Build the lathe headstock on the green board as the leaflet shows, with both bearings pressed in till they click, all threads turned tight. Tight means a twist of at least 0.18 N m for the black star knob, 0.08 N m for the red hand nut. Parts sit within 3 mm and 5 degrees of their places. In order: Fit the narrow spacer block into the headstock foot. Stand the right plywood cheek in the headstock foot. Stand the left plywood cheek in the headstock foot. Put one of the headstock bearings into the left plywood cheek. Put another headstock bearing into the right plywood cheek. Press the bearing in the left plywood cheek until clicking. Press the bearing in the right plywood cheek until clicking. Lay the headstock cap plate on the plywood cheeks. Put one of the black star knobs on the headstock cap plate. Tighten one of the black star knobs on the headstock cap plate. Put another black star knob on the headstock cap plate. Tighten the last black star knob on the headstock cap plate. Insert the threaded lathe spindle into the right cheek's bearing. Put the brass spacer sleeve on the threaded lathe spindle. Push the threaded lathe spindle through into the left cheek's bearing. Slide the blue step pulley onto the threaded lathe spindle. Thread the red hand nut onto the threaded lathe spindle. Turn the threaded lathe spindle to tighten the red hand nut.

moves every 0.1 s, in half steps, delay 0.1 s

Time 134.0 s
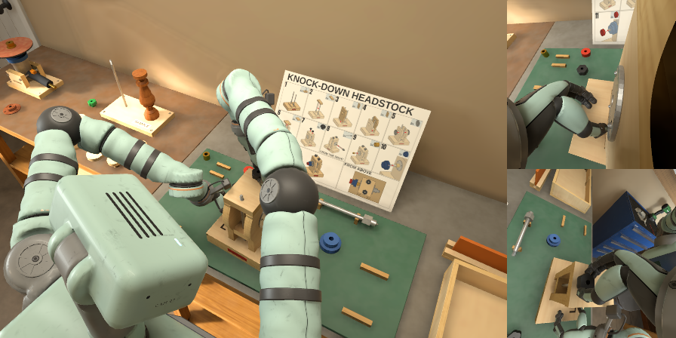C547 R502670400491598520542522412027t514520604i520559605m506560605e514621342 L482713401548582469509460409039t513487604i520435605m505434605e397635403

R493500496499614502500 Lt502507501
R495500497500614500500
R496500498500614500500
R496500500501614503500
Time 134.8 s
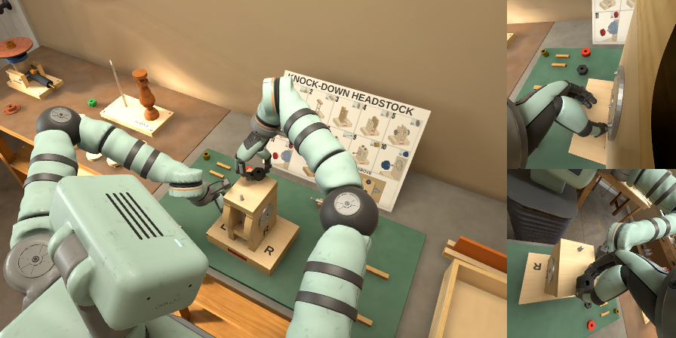C547 R501670400523597504404523484027t515518604i520557605m506558605e538630339 L482713401548582468509460409039t512486605i520435605m505434605e397635403

R501498503499616502500e556520472
R503498504499614502500
R504498502500612500500 Lm500488502
R502496501499580502500
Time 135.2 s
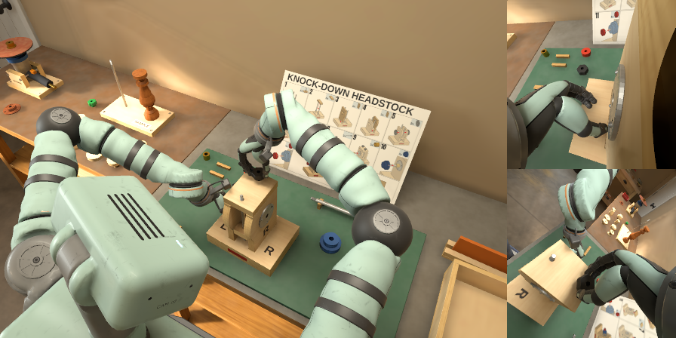C547 R501670400517597485426523563027t513518604i520557605m506558605e550633334 L482713401548582469509460409040t512487605i520435605m506435605e397636403

R501498498501534503500
R501498498t501515497i500496499m499494498
Rt502517496m499493498
Rt502516497m499494498 Lm499488502
R501498498498498499500t501507499i500498500m500497500 Lt502507500
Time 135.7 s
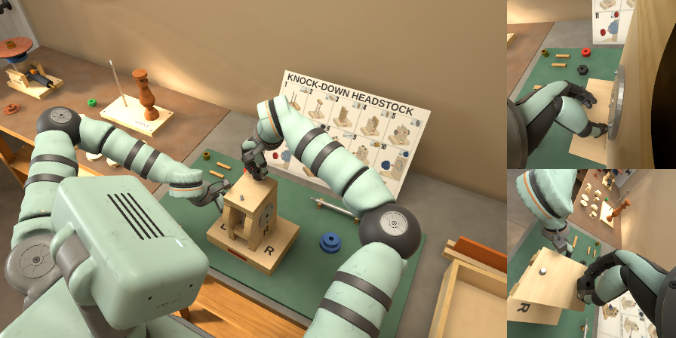C547 R501670400512598482444522580027t511518604i520556605m505558605e552632332 L482713401548582469509460409040t512487605i520435605m506435605e397636403

R501498498498494499500t500499500i499500500m501500500
R501498498500488500500i499501500m501501500
R501498498500484500500t500499500i500502500m500502500
R502498496500470500500t500499500i500503500m500503500 Lt502506500
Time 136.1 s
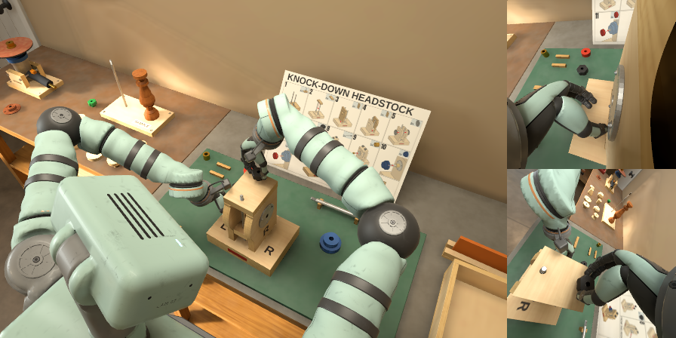C547 R501670400513598483440522577030t512516604i520557605m506559605e552632332 L482713401548582469509460409040t512487604i520435605m505435605e397636403

R502498496499454502500t499497500i500504500m500504500
R502498496499430502500t500494500i500507500m500506500
R500498496500406500500i500506500
R501498494500394500500t501499500i500505500
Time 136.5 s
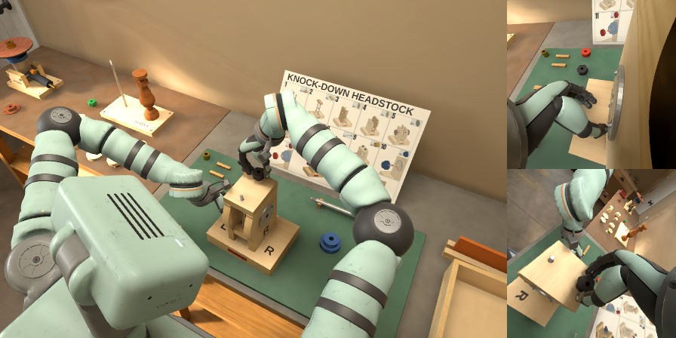C547 R501670400518598488417522551037t512513604i520562605m506563605e550633334 L482713401548582469509460409040t512487604i520435605m505435605e397636403

R501498494500390500500 Lt503505500
R501498494502390501500m500501500
R501498494502390501500 Lm499487502
R503498495502390501500
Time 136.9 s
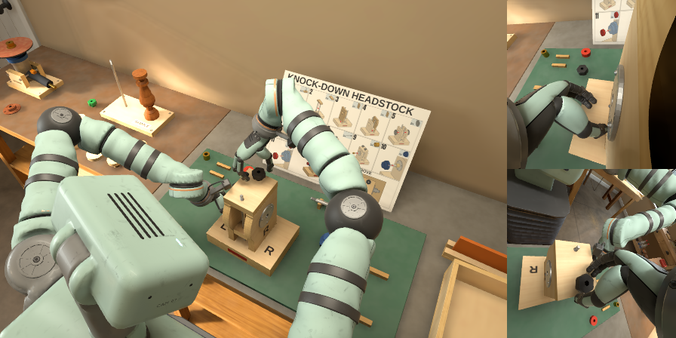C547 R501670400521598505406522473043t512511604i520566605m506566605e538631340 L482713401548582469509460409040t512487604i520435605m505435605e397636403

R505498494503390499500 Lt503504501
R505498494501390498500
R505498494501392498500
R504496496501392498500
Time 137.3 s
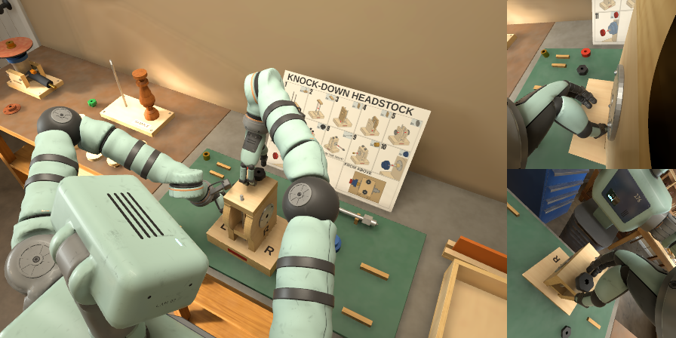C547 R501670400509598519457521412043t512512604i520566605m506567605e521628343 L482713401548582469509460409040t512487604i520435605m505434605e397636403

R506498496501392498500
R506500496500392500500
R508500497500392500500 Lt503504500
R508498497502394501500
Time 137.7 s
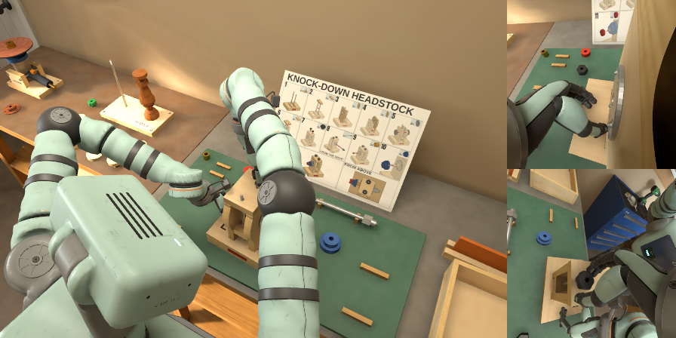C547 R501670400492598520535522409043t512512604i520566605m506567605e513623342 L482713401548582469508460409039t512487605i520435605m505434605e397636403

R505496498502394501500 Lm500488502
R503498499502394501500
R502498501502394501500
R504498502500394500500e551488483
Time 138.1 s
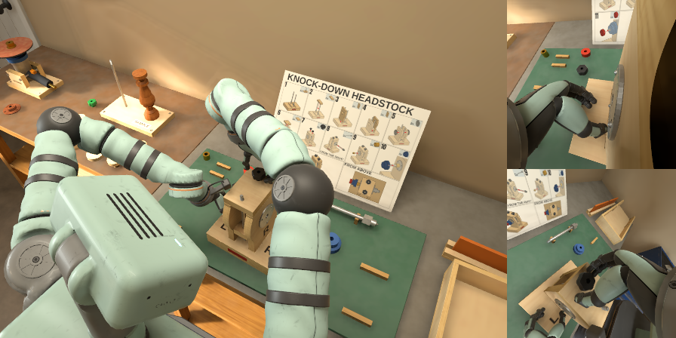C547 R501670400479597508591522464043t512512604i520567605m506567605e520615338 L482713400548582469509460409040t512487604i520435605m506434605e397636403

R504496502500394500500
R502498501502396501500
R500498500501396503500
R500498500499394502500 Lm499488502
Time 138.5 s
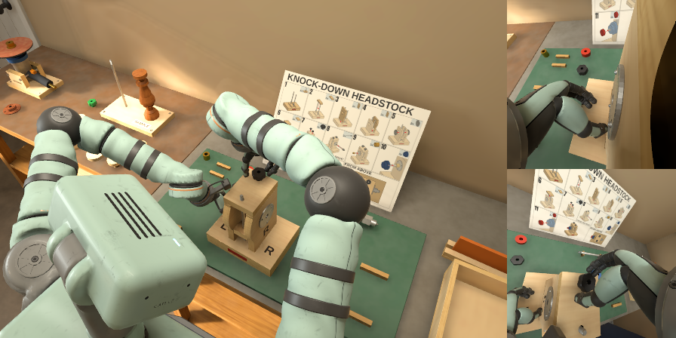C547 R501670400480598490588522542043t512512604i520567605m506567605e532612333 L482713400548582469509460409040t512487604i520435605m506434605e398635403

R500498500500396500500
R502498501502428501500
R503498499501472503500
hold
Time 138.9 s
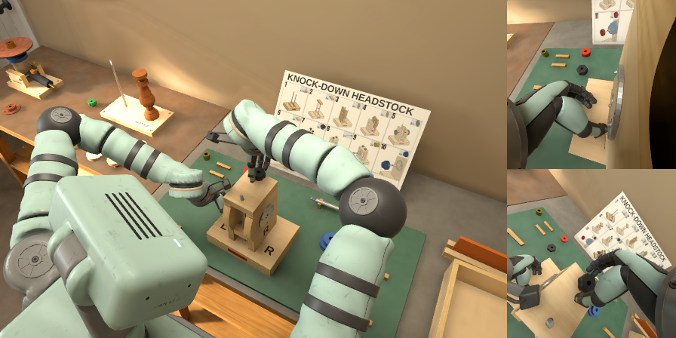C547 R501670400492598480539522589043t512512604i520567605m506567605e543614330 L482713400548582469509460409040t512487604i520435605m505434605e397635403

Lt504503500
R501498498500500500500t500501500i500499500m500498500 Lt504503501
Rt500505500i500495500m500495500
Rm500495500
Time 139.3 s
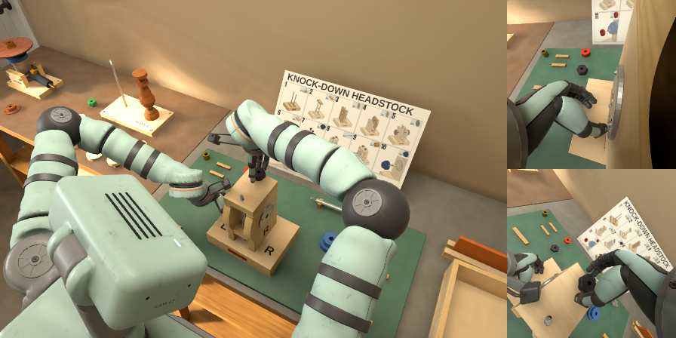C547 R501670400492598479536522590042t512512604i520566605m506566605e543615329 L482713400548582469509460409039t512487604i520435605m505434605e398635403

Rt500505500i500495500m500495500
Rt500504500i500496500m500495500
Rt500504500i500496500m500499500 Lm499489502
Rt500504500i500496500
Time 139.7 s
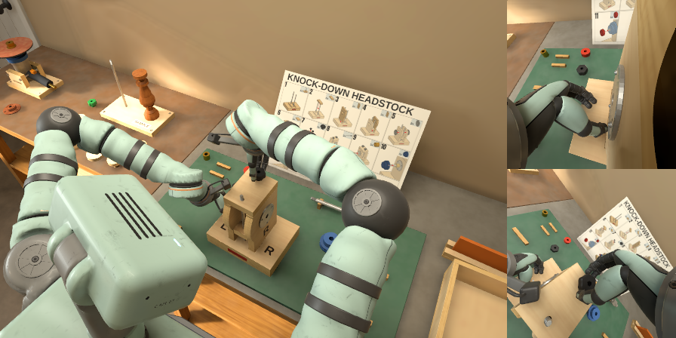C547 R501670400492598479536522590031t513517604i520560605m506561606e543615329 L482713400548582468508460409039t512487605i520435605m505434605e397635403

Rt500499500i500496500
Rt500503499i500499500m500496499
Rt501510498i499496499m499493498 Lt503504500
Rt501515496i499494498m499491497
R504496497500506500500t501514497
R504496497500514500500t501514497i499493499m500491498 Lm499489503
R504498497500528500500i499493499
